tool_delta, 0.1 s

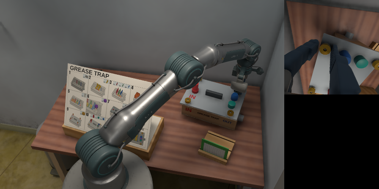R 399 1059 1023, 1 100 1, -40 1 -92, 35. Base. Camera 1197, -4 72 69, 100 6 0

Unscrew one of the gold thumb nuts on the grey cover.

R492497501500500562500 B500500500
